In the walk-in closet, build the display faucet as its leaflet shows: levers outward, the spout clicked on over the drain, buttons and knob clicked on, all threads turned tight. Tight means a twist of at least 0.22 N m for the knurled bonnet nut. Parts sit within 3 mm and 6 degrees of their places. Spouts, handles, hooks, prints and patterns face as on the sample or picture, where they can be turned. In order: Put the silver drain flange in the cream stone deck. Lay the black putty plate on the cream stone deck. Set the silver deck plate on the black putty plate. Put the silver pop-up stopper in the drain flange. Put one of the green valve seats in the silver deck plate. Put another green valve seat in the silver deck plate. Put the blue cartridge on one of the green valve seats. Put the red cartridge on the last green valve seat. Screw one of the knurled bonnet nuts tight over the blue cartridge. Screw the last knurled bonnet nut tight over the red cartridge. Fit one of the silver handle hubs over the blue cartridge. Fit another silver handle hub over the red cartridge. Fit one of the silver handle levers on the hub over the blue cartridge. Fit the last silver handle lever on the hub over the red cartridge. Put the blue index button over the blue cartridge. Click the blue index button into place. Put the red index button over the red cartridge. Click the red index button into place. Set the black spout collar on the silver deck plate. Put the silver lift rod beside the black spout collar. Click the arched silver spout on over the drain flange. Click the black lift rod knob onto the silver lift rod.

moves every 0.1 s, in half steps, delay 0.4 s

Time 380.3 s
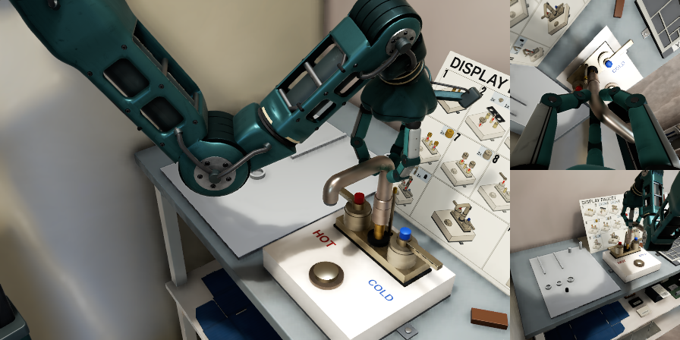C537 R545623412495600495436493423015t500485651i514508652m486508652e484606398

Ri458478460m542478460
Ri458478460m542478460
Ri458478460m542479460
R500502500i458478460m542479460
R501504502i458478460m542479460
R501506502i458478460m542479460
R501506502i458478460m542479460
R500508500i458478460m542479460
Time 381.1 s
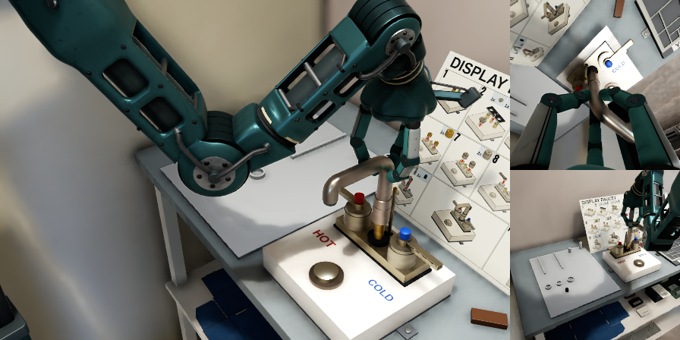C537 R544623412495600495436493423015t500485651i514508652m486508652e484606398

R500510500i458478460m542479460
R500512500i458478460m542479460
R500512500i458478460m542479459
R500512500i458478460m542479459
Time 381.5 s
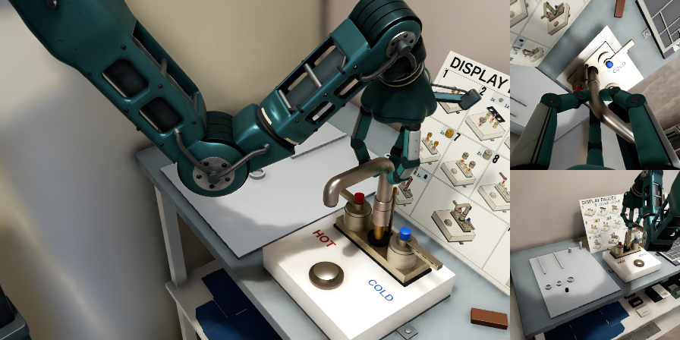C537 R545624412495600495436493423015t500485651i514508652m486508652e484607398

R500510500i458478460m542479460
R500510500i458478460m542479460
R500512500i458478460m542479460
R498512501i458478460m542479460
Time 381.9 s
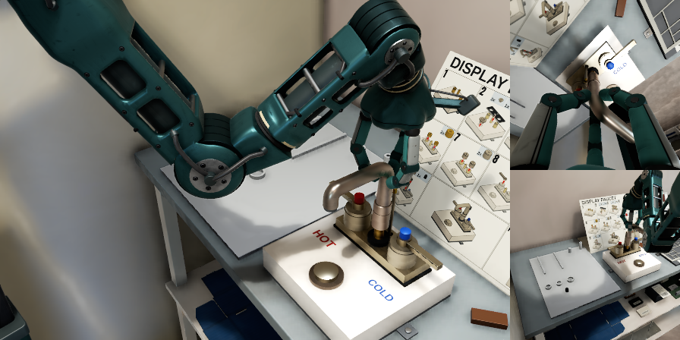C537 R545627412495600495436493423015t500485651i514508652m486508652e483607398

R498512501i458478460m542479460
R500512500i458478460m542479460
R500512500i458478460m542479460
R500512500i458478460m543479460
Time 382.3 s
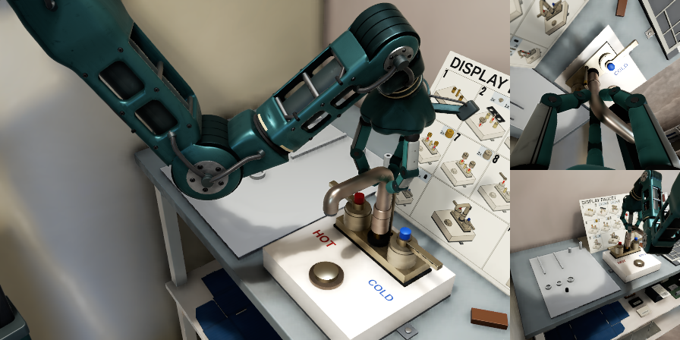C537 R545629412495600495436493423015t500485651i514508652m486508652e482608398

R500512500i458478460m543479460
R500510500i458478460m543479460
Ri458478460m543479460
R500500500i458478460m543479460
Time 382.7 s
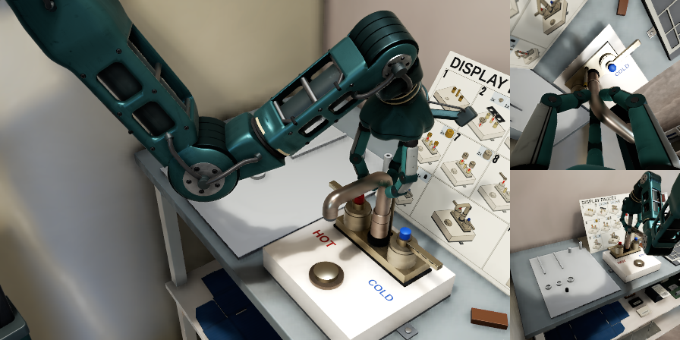C537 R545631412495600495436493423015t500485651i514508652m486508652e481608398

Rt500532478i458478460m543479460
Ri458478460m543479460
R500502500i458478460m543479460
Ri458478460m543479460
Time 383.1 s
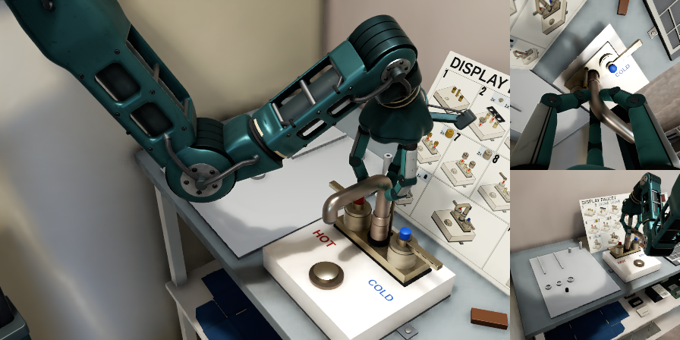C537 R545632412495600495436493423015t500485651i514508652m486508652e480609398

Ri458478460m543479460
Ri458478460m543479460
R500506500i458478459m543479459
R500510500i458478459m543479459
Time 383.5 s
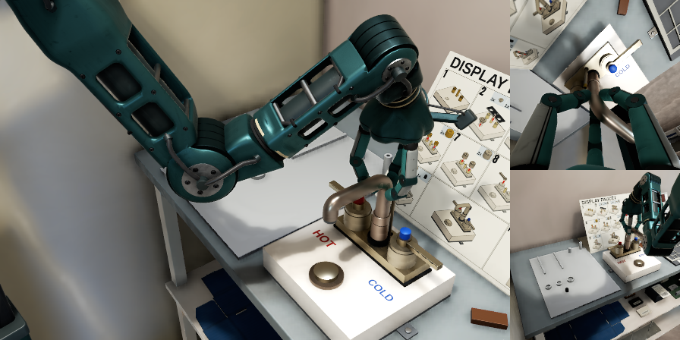C537 R545632412495600495436493423015t500485651i514508652m486508652e480609398

R500514500i458478459m543479459
R500518500t500531478i458478459m543479459
R500522500i458478460m543479460
R500524500i458478460m543480460
R500528500i458478461m543480460
R500532500t500532477
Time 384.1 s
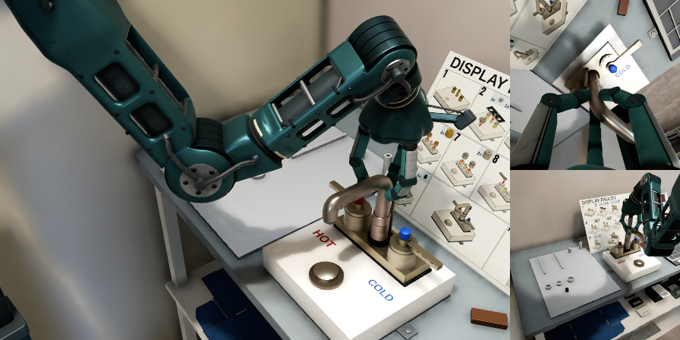C537 R545632412496600495436494423015t500485651i514508651m486508652e480609398

R500534500
R506504501498500501500
hold
hold
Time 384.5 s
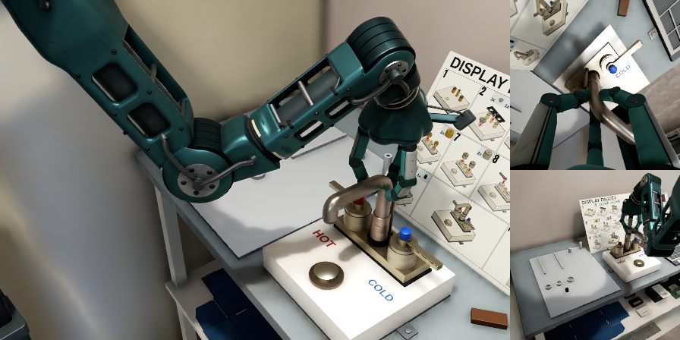C537 R545632412496600495436494423014t500485650i514508651m487508651e480609398

hold
hold
hold
R503504501
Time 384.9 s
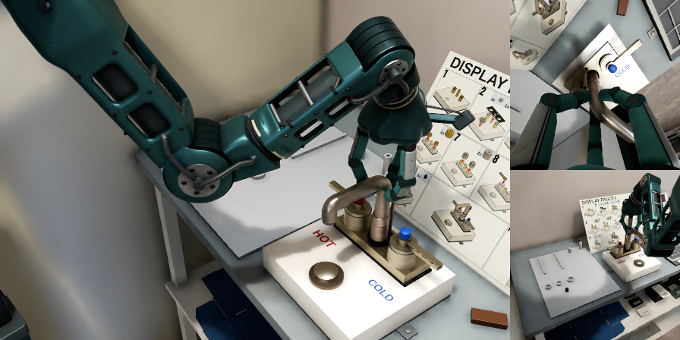C537 R545632412496600494436493423014t500485650i514508651m486508651e480609398

hold
hold
hold
Rt500525484i467481473m534481472
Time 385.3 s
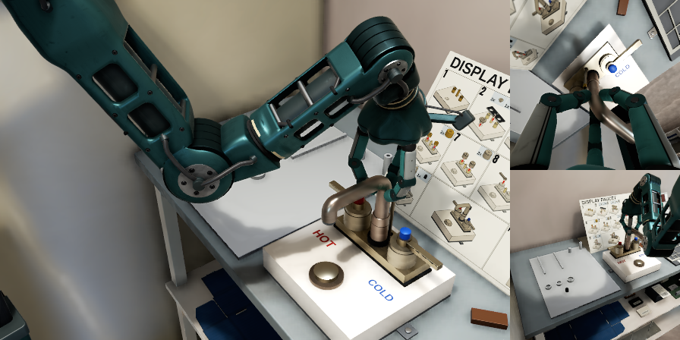C537 R545632412496600494436493423014t500485650i514508651m486508651e480609398

R506506501t500509496i487493493m513492493
R508506502t500499500i500500501m500500501
Rt500499500i501500500m499500500
Rt500498500i501501500
Rt500498500i501501499m500500499
R503504501t500495501i505503500m497502499
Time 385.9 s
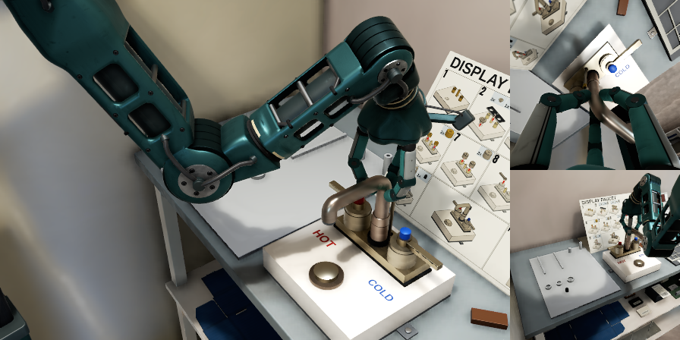C537 R545632412496600494436493424015t500484650i514508651m486508652e479609398

R500502500502500499500t500495501i505503500m496502499
R500502500t500495501m496502499
Ri503502501
Rt500498501
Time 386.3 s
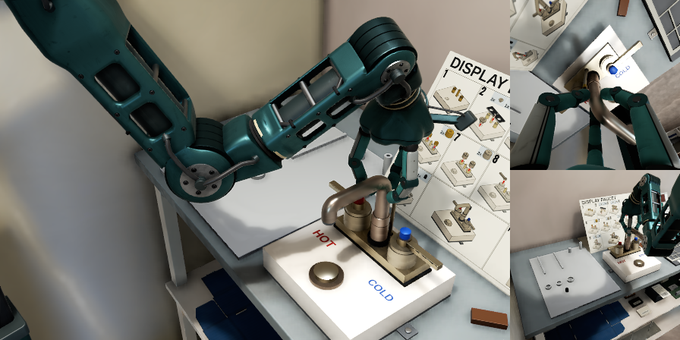C537 R545633412496600494436493424021t500482651i516509652m482510653e480609398

Rm500500501
Rt500499501
Rt500499500
hold
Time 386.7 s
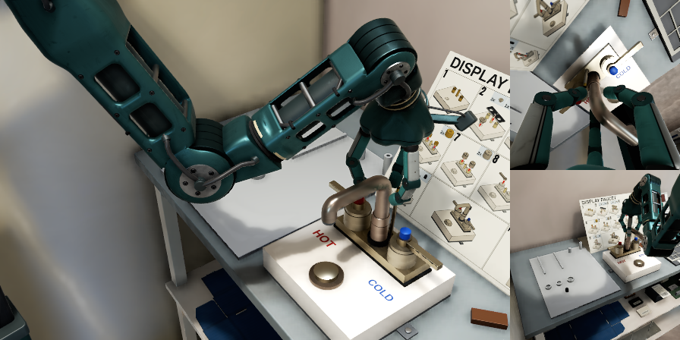C537 R545633412496600495436494423033t500476652i521512652m478513652e480609398

hold
hold
hold
R500504500
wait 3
R500478500
R500456500
R497444507
R493452514500498500500t500502500i497498500m502499499
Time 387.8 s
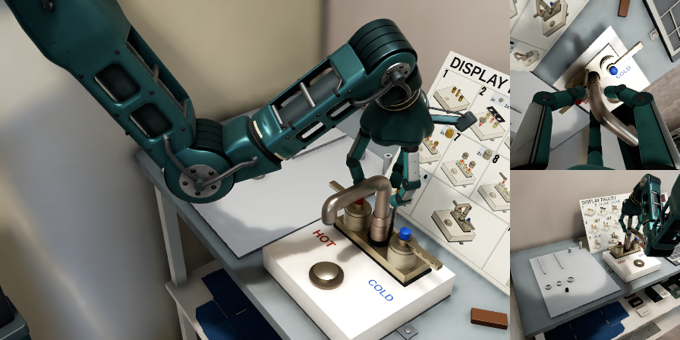C537 R545633412496600495436494423034t500475652i522513653m478513653e479609398

R476466537501496502500t500503499i494497498m507496497
R459482562501494502500t500515494i481489490m520488490
R444492582500490500500t500501500i499499500m501499500
R436496592502490499500t500504499i494496498m505497498
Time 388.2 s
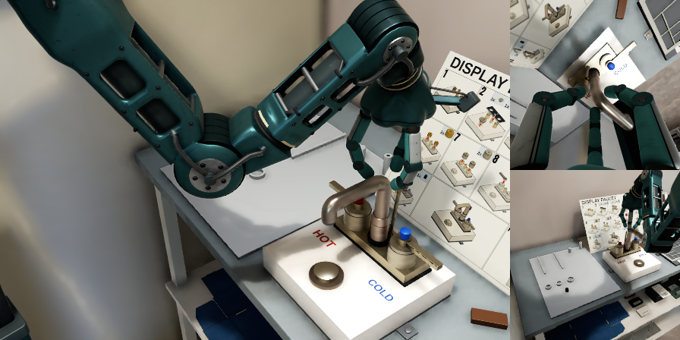C537 R545624413497600495436494423035t500475652i522513653m477513653e483607398

R430500594503488501500t500495504i508505505m492505505
R428504590503488501500t500497502
R426506584503488498500
R423508584505488497500t500499500
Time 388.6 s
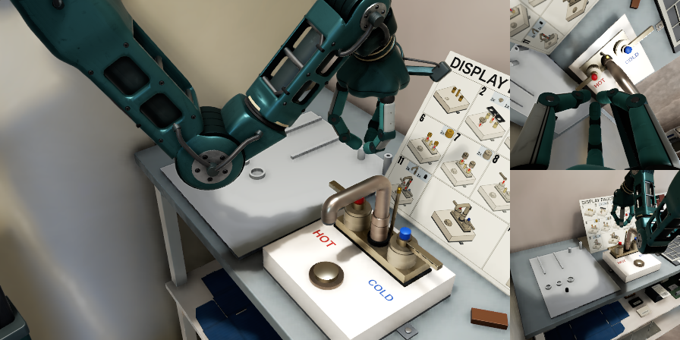C537 R536620426497600495440495420014t500482650i512507649m488507649e481608403

R419514581507488496500
R418518580508488495500
R417526574508486495500
R417532571508486495500
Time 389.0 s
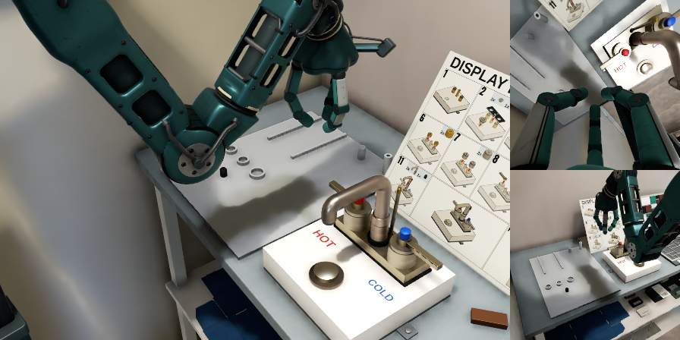C537 R522620444499600497447497415025t500479653i518510653m482510652e473610410

R418542565508486497500
R419550562508486497500
R423564555507488500500
R429576549506488501500
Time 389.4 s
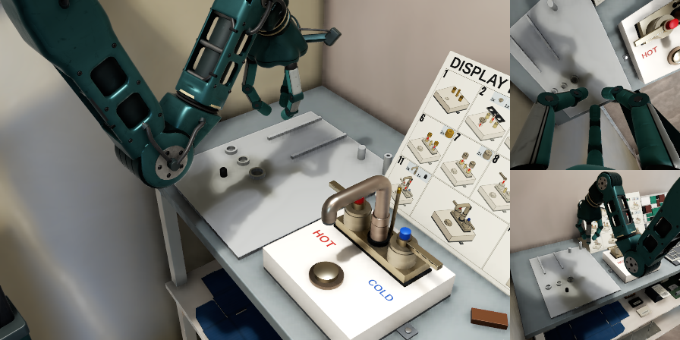C537 R505624460503600502455503411025t500479652i518510653m482511653e462614413

R440588539503488501500
R451598532498488501500
R468604521495488503500
R480604513490490507500
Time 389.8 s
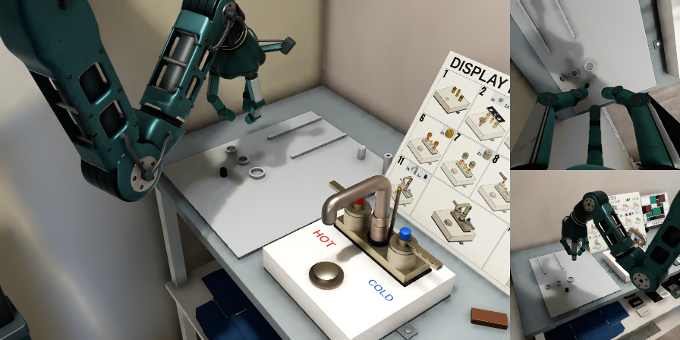C537 R489635473504600506463507407025t500479652i518510653m482511653e450617409

R490586507492492505500
R496564505495496503500
R498534501498498501500
R500512500
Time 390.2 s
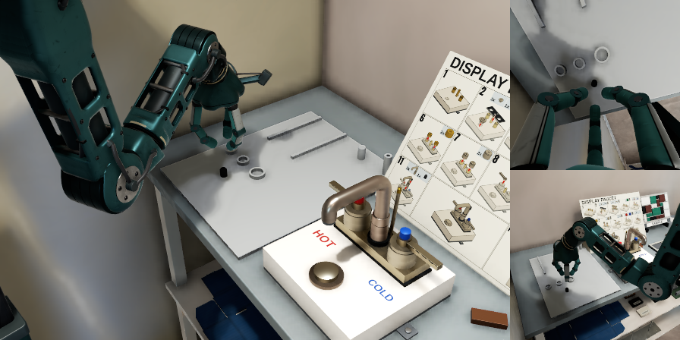C537 R480654478502600504471504404025t500479652i518510653m482511653e444618404

R502502499500500500500
hold
hold
hold
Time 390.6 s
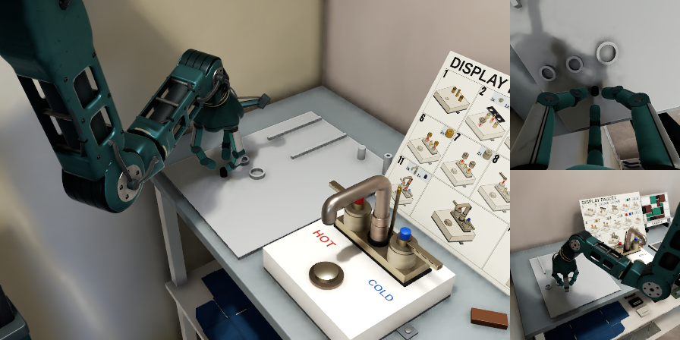C537 R478665479500600500474500403025t500479652i518510653m482511653e444618404

R501512502
R498522501
R498528501
R500526500
R500516500
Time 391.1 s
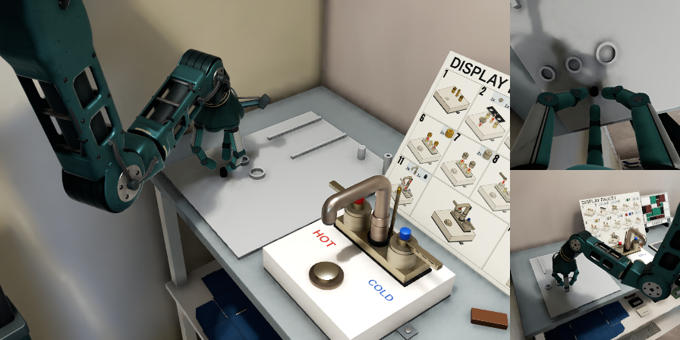C537 R479665479500600500474500403025t500479652i518510653m482511653e444618404

hold
hold
Rt500502500i497498500m503498500
Rt500505500i495497500m505497500
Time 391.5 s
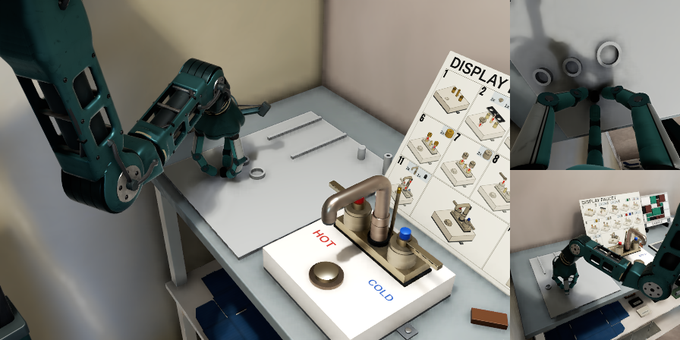C537 R479670479500600500474500403025t500479652i518510653m482511653e444618404

hold
Rt500505500i495497500m505497500
Rt500505500i495497500m505497500
Rt500505500i495497500m505497500
Rt500505497i492495495m508495495
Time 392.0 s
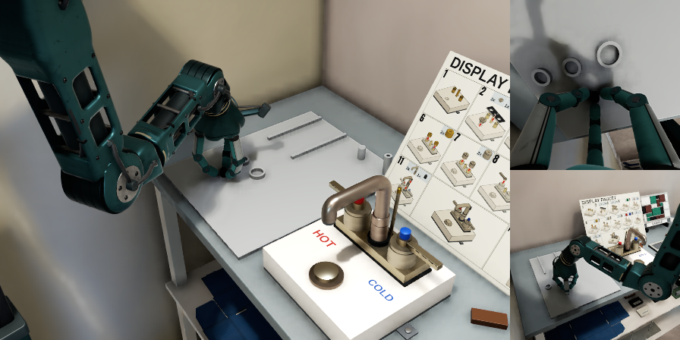C537 R478670479500600500474500403019t500482652i515509653m485509653e444618404

Rt500516490i478487484m522487484
Rt500526482i467481470m533481470
Rt500529480i465480467m535480467
Rt500528481i466480469m534480469
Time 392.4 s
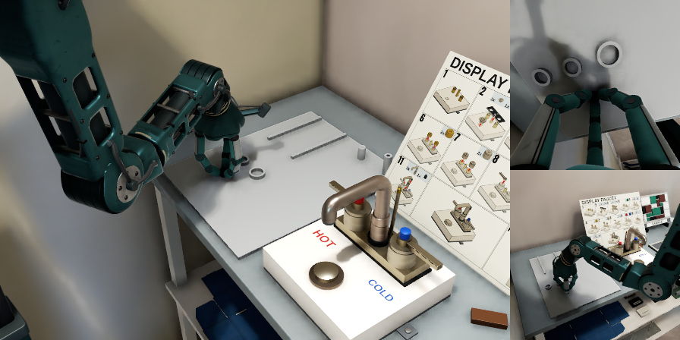C537 R478670479500600500474500403011t500486653i512507654m488507654e444618404

hold
hold
R502484499508502497500
R501464497516504492500
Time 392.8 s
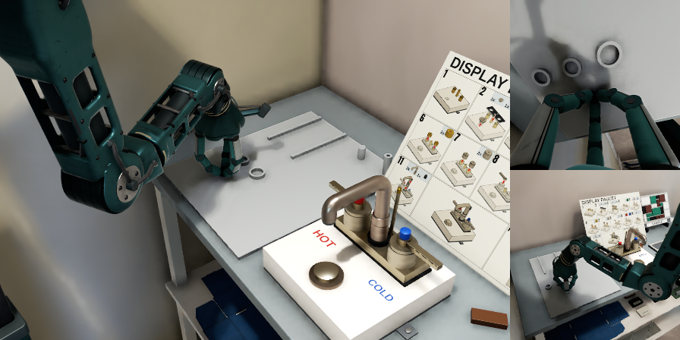C537 R478670479500600500474500403008t500487651i510506652m490506651e444618404

R501452494526506488500
R501450494532506486500
R505452492533506485500
R509452492532508486500
R513448491528510489500
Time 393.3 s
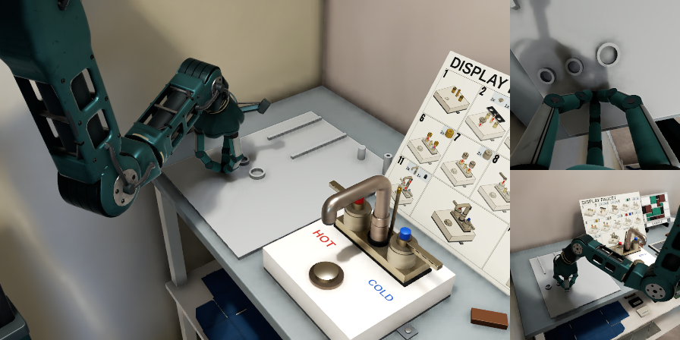C537 R479667479502600505473505404008t500487651i510506652m490506651e443618401

R518442488524510489500
R531432482514514493500
R547424474507518496500
R562422467502520499500
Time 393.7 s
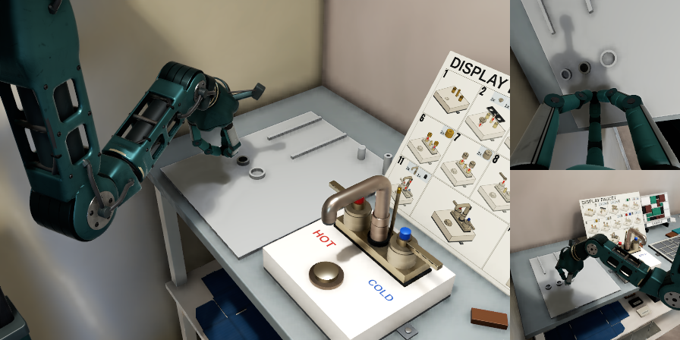C537 R480656478512596527470529409008t500487651i510506652m490506651e437619390

R571432459497520499500
R578444451496522501500
R582454446492522503500
R585464440489522505500
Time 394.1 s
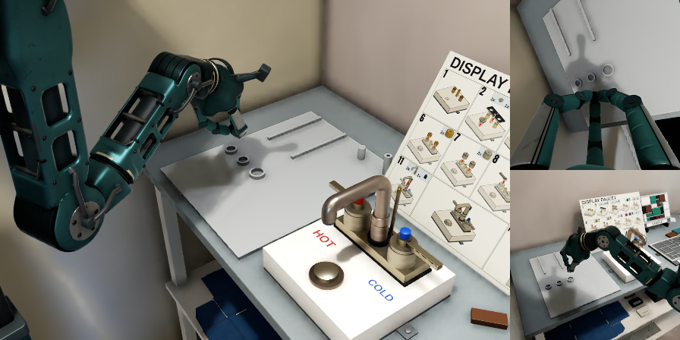C537 R486641475521591536463542417008t500487651i510506652m490506651e434618386

R587470436484522508500
R588480433483522514500
R585486433482522519500
R582490432481520522500
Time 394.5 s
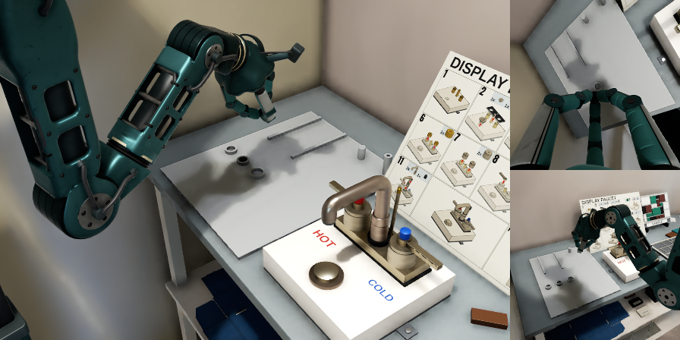C537 R502629465525592531451539422008t500487651i510506652m490506651e439619394

R579494431482520524500
R576498429483518525500
R572500427488516525500
R571502422492516517500
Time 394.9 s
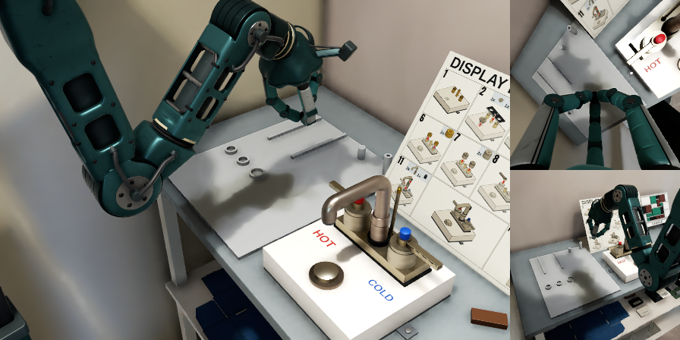C537 R519624451520597517437526427008t500487651i510506652m490506651e454617403

R571504418495518508500
R565508417498516501500
R557510422499514498500
R541516442499510498500
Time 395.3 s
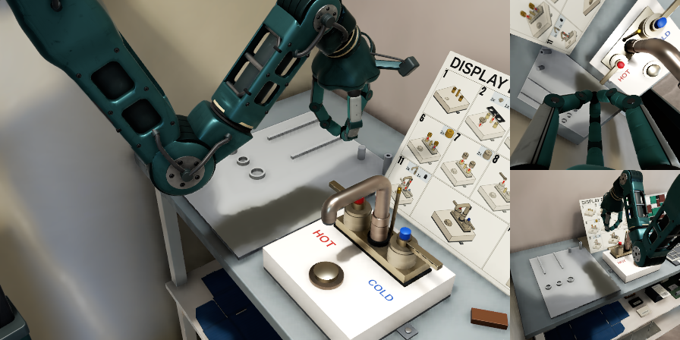C537 R534623437503600505425506434008t500487651i510506652m490506651e473611406

R526520464499508498500
R511516483
R504508495
R500504500
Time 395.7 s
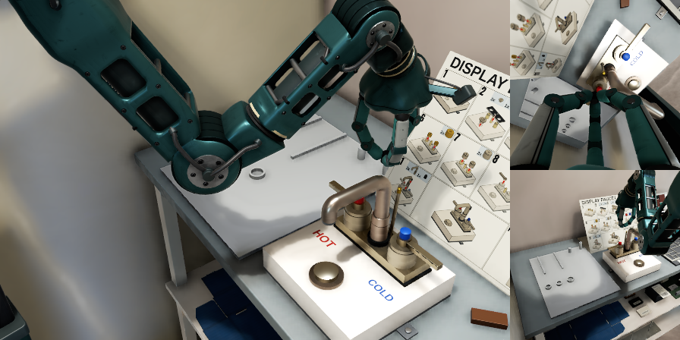C537 R547624420500600503418502443008t500487651i510506652m490506651e481608401

hold
hold
hold
R500504500i467479469m533480470
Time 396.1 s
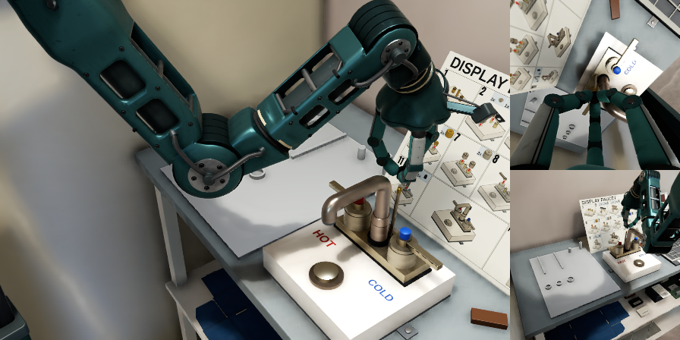C537 R551626415500600503416502446008t500487651i510506652m490506651e482608399

R500508500
R500512500
R500514500
R500514500
R500512500i467479469m533479470
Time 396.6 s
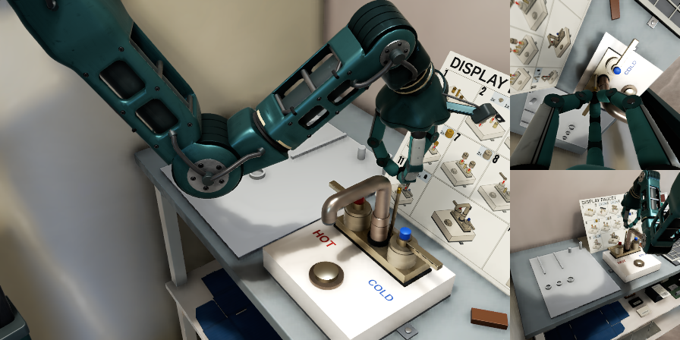C537 R551627415500600503416502446008t500487651i510506652m490506651e482608399

R500512500t500528481i467479469m533479470
R500512500i467479469m533479470
R500512500i467479469m533479470
R500512500i467479469m533479470
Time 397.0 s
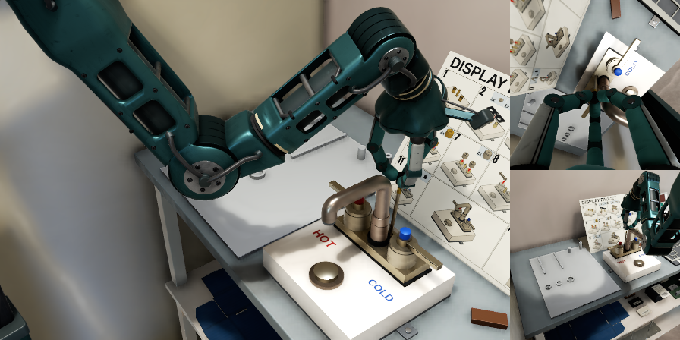C537 R551629415500600503416502446008t500487651i510506652m490506651e481608399

R500512500i467479469m533479470
R496512501i467479469m533479470
R496510501i467479469m533479470
Ri467479469m533479470
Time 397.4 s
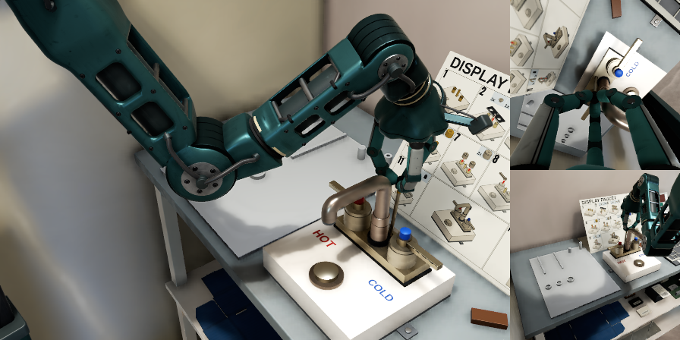C537 R551631415500600503416502446008t500487651i510506652m490506652e480609399

Ri467479469m533479470
Ri467479469m533479470
Ri467479469m533479470
R500504500i467479469m533479470
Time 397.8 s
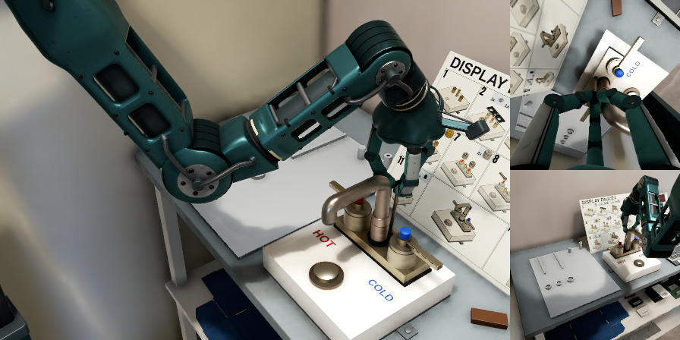C537 R550633415500600503416502446008t500487651i510506652m490506652e478610398

R500508500i467479469m533479470
R500510500i467479469m533479470
R500512500i467479469m533479470
R500516500i467479470m533479471
R500520500i467479470m533479471
R498524501i467479470m533479471
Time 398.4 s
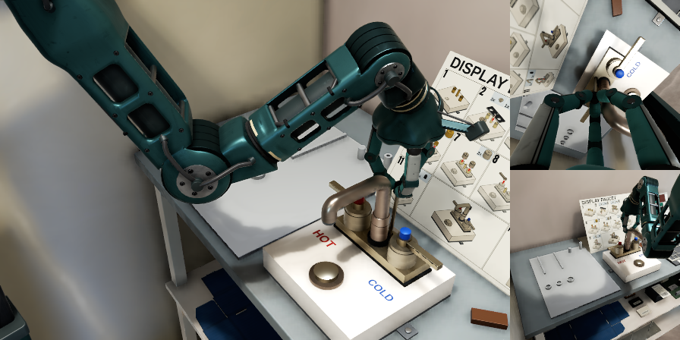C537 R551633415501600503416502446008t500487651i510506652m490506651e478610398

R497526499i467479470m533479471
R497530499i466480469m534480469
R497534499
R497534499
